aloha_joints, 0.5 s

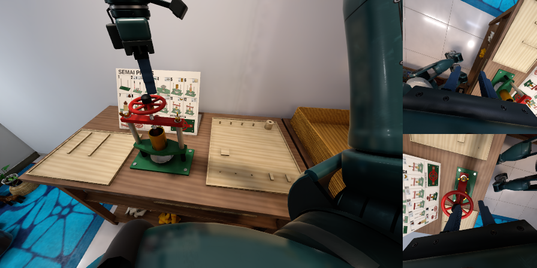R joints 143 12 -122 79 -37 88 146, 444 -51 339, 0 -1 -100, -100 9 0, 38. L joints 119 65 -81 119 -61 113 -53, 326 271 301, 0 0 -100, 91 -41 0, 42. Torso joints 291. Base. Head -24 42. Camera 106 -34 465, 68 -30 -67, -41 -91 0
[2.073, 1.130, -1.416, 2.073, -1.056, 1.976, -0.924, 0.38, 2.489, 0.201, -2.136, 1.379, -0.649, 1.540, 2.547, 0.35, 0.291, 0.000, 0.000, 0.000, -0.417, 0.732]

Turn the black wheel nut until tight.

[2.073, 1.129, -1.417, 2.074, -1.057, 1.975, -0.924, 0.38, 2.561, 0.439, -1.953, 1.747, -0.697, 1.574, 2.051, 0.35, 0.291, 0.000, 0.000, 0.000, -0.417, 0.732]
